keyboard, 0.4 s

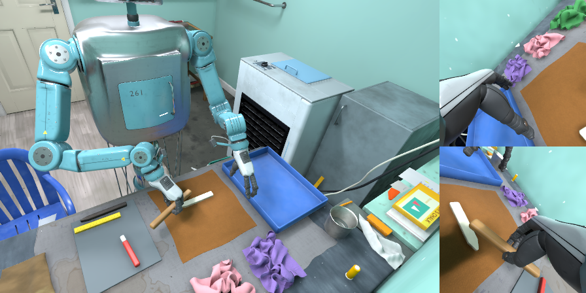R -98 735 541, 0 100 0, 82 0 -58, 17, tips 15 29 124, 21 60 126, 4 62 125. L 140 685 620, 0 100 0, -53 0 85, 96, tips 15 12 123, 21 -106 124, 4 -106 125. Base. Camera 814, 6 64 77, 100 -9 0

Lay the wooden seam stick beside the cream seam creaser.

R> d52 f9 w36 e15 x15
